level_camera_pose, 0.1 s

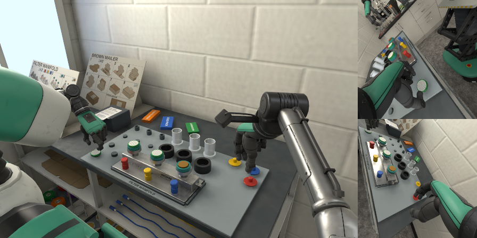R 155 378 506, 1 100 0, -9 0 100, 34, tips 15 22 124, 24 71 126, 6 72 125, -10 40 66, -22 39 60. L -333 522 798, 0 100 0, -77 0 63, 30, tips 15 -16 107, 16 -78 108, 7 -43 74, -10 -40 66, -22 -39 59. Base. Camera 564, -1 45 89, 100 2 0
R539595376501600500491500600034t500500500i500500500m500500500r500500500l500500500 L417630450500600500423500563030t500500500i500500500m500500500r500500500l500500500 B500500500

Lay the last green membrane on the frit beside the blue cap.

L417632450500600500423499563030
